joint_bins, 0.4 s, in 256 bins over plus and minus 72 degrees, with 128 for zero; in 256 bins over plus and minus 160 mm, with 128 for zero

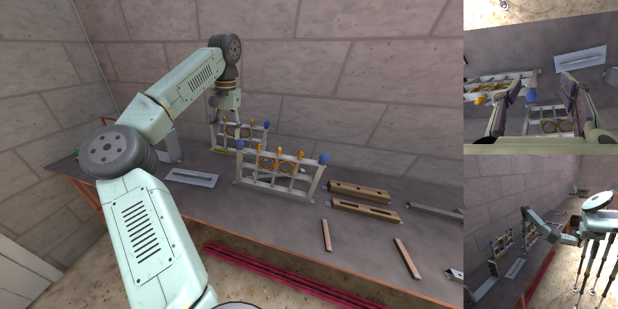R joints -49 115 69 75 70 115 166, 743 62 311, 0 0 -100, 37 93 0, 70. Torso joints 572. Base. Head 4 35. Camera 244 6 559, 82 6 -57, 7 -100 0

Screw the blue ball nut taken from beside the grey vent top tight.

125 129 127 130 126 128 128 149 128 128 128 128 128 128
